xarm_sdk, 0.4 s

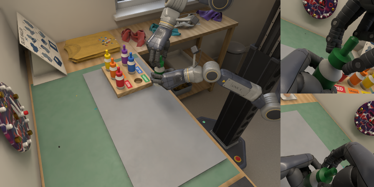R 447 -118 260, -2 4 -100, 93 38 -1, 24, tips 14 26 124, 23 65 125, 5 65 125, -10 43 56, -22 42 50. L 451 -139 184, 21 -89 -41, -97 -24 1, 17, tips 16 -29 123, 23 -60 125, 7 -63 124, -10 -43 56, -22 -41 51. Base. Camera 805 423 731, -31 -63 -71, -89 45 -1
right.set_servo_cartesian([446.6, -118.5, 259.7, -179.7, -2.9, 112.3])
right.set_gripper_position(211)
right.move_thumb(14.4, 25.9, 124.0)
right.move_index(22.9, 64.6, 125.5)
right.move_middle(5.4, 64.8, 125.1)
right.move_ring(-10.1, 43.2, 55.7)
right.move_little(-22.1, 41.9, 50.5)
left.set_servo_cartesian([451.2, -139.4, 183.6, 178.6, -66.1, -75.0])
left.set_gripper_position(154)
left.move_thumb(16.2, -28.9, 123.4)
left.move_index(23.0, -59.5, 125.1)
left.move_middle(6.6, -63.1, 124.1)
left.move_ring(-10.5, -43.3, 55.8)
left.move_little(-21.8, -41.4, 51.1)
base.move(0.0, 0.0, 0.0)

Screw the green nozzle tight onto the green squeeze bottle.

right.set_servo_cartesian([447.4, -118.7, 259.2, -180.0, -2.7, 71.8])
right.set_gripper_position(77)
right.move_thumb(18.8, 58.7, 111.8)
right.move_index(20.6, 44.4, 117.5)
right.move_middle(5.5, 50.6, 119.1)
right.move_ring(-10.3, 43.4, 55.6)
right.move_little(-21.7, 41.9, 50.4)
left.set_servo_cartesian([459.9, -136.0, 183.3, 179.3, -66.0, -50.4])
left.set_gripper_position(23)
left.move_thumb(17.7, -42.9, 119.7)
left.move_index(22.0, -52.8, 123.1)
left.move_middle(6.1, -56.8, 121.3)
left.move_ring(-10.7, -43.5, 55.6)
left.move_little(-21.4, -41.4, 51.1)
